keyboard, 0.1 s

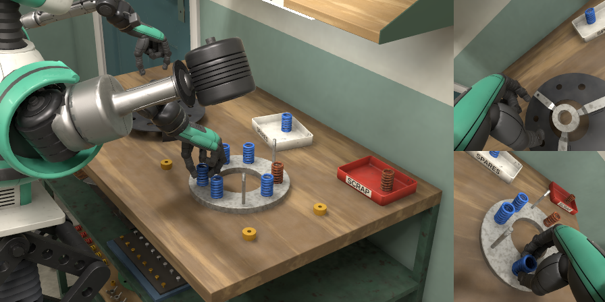R -53 746 1253, 1 100 -1, 96 -1 27, 19, tips 15 28 124, 24 62 126, 6 60 124, -10 43 56, -22 42 51. L -194 650 1627, 1 100 0, -83 1 -56, 33, tips 15 -13 124, 15 -80 125, 6 -44 75, -10 -40 67, -22 -39 60. Base. Camera 796, 0 48 87, 100 0 0

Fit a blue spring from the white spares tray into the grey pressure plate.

R> r1 x14 thumb -3 -9 2 index 1 6 2 middle 0 1 1
